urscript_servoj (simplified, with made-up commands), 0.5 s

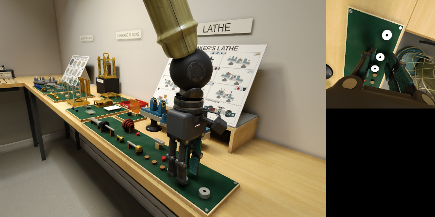R joints 137 -7 -15 118 -143 25 53, 637 -308 43, 0 0 -100, -100 8 0, 34. Torso joints 688. Base. Camera 312 -523 305, 72 63 -29, 67 -74 3
servoj([2.3852, -0.1163, -0.2647, 2.0605, -2.4910, 0.4410, 0.9331])
rq_move(177)
set_torso([0.688])
set_base([0.000, 0.000, 0.0000])

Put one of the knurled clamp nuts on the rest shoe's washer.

servoj([2.3556, -0.1052, -0.2548, 2.0560, -2.4728, 0.4024, 0.9176])
